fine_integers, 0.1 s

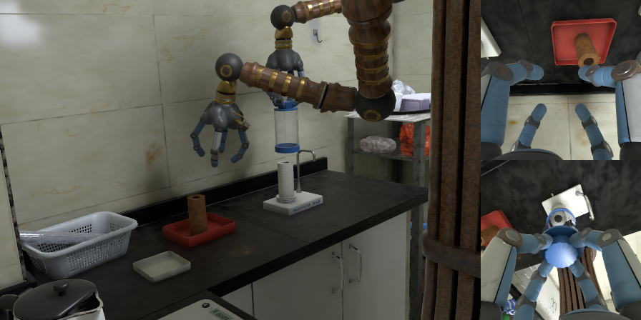R 669 -30 390, 1 0 -100, -87 -50 -1, 44, tips 0 -31 178, 32 0 178, 0 32 178, -31 0 178. L 633 274 258, 33 2 -95, -71 66 -23, 82, tips 0 51 179, 50 0 179, 0 -50 179, -50 0 179. Camera -609 978 551, 83 -52 -22, -54 -84 -6
66854,-2963,38965,-27152,15708,-126,4376,0,-3149,17775,3222,-11,17814,32,3186,17768,-3106,32,17758,63324,27376,25794,-11686,25736,-1716,8178,0,5091,17863,5035,20,17895,5,-5046,17887,-5046,11,17869

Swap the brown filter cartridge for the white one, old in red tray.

67117,-1846,37010,-27289,15468,-102,2925,0,-1268,16858,-77,303,15960,132,190,16166,-102,112,16145,63245,27829,25805,-11691,25708,-1669,8184,0,5101,17862,5016,19,17899,5,-5014,17910,-5026,11,17894
